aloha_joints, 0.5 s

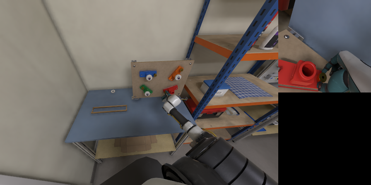R joints -1 40 84 11 -38 -144, 501 -592 945, 91 -42 -1, -2 -3 -100, 13, tips 15 26 125, 15 64 126, 6 44 74, -9 41 66, -21 39 59. Torso joints 434. Base. Head -30 42. Camera 64 -47 1544, 64 -37 -67, -50 -87 0
[-0.017, 0.706, 1.465, 0.186, -0.656, -2.516, 0.13, 0.015, 0.026, 0.125, 0.015, 0.064, 0.126, 0.006, 0.044, 0.074, -0.009, 0.041, 0.066, -0.021, 0.039, 0.059, 0.434, 0.000, 0.000, 0.000, -0.521, 0.732]

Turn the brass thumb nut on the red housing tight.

[-0.016, 0.706, 1.464, 0.186, -0.656, -2.517, 0.00, 0.017, 0.045, 0.120, 0.018, 0.050, 0.121, 0.006, 0.044, 0.069, -0.010, 0.041, 0.060, -0.020, 0.040, 0.055, 0.434, 0.000, 0.000, 0.000, -0.520, 0.732]
